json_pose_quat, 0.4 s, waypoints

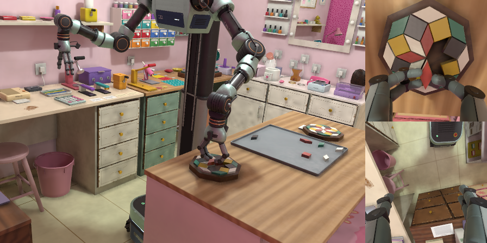R 552 -282 242, 0 0 -100, 0 100 0, 126, tips 0 -75 146, 12 74 147, -12 74 147. L 312 592 48, 0 0 -100, -21 98 0, 16, tips 0 18 130, 12 -15 131, -12 -14 131. Base. Camera 1193 1455 629, -60 -73 -33, -78 61 8
{"right": {"position": [0.552, -0.282, 0.242], "rotation": [0.001, 0.001, -1.000, 0.001], "gripper": 0.126, "thumb": [0.000, -0.075, 0.146], "index": [0.012, 0.074, 0.147], "middle": [-0.012, 0.074, 0.147]}, "left": {"position": [0.312, 0.592, 0.048], "rotation": [0.000, 0.106, -0.994, 0.001], "gripper": 0.016, "thumb": [0.000, 0.018, 0.130], "index": [0.012, -0.015, 0.131], "middle": [-0.012, -0.014, 0.131]}, "base": [0.000, 0.000, 0.000]}

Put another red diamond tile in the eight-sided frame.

{"right": {"rotation": [0.001, 0.001, -1.000, 0.000]}, "left": {"rotation": [0.000, 0.105, -0.994, -0.001], "gripper": 0.001, "thumb": [0.000, 0.010, 0.126], "index": [0.012, -0.008, 0.128], "middle": [-0.012, -0.008, 0.127]}}
